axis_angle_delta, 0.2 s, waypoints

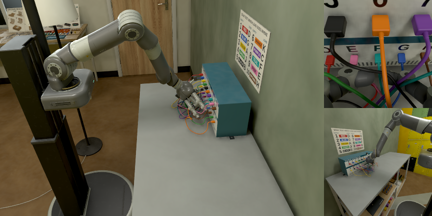R 753 103 83, 74 -7 -67, -11 -99 -2, 9, tips 0 -17 158, 30 125 157, 0 15 160, -30 124 157. Base. Camera 477 -1133 893, 3 83 -55, 100 -7 -5

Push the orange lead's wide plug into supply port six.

position: -0.2 0.8 0.3; rotation: 0.97 -0.03 0.23 0.8; gripper: 0.8; thumb: 0.0 -0.1 0.1; index: 0.0 0.0 -0.1; middle: 0.0 -0.1 0.0; ring: 0.0 0.0 0.0
base: 0.0 0.0 0.0
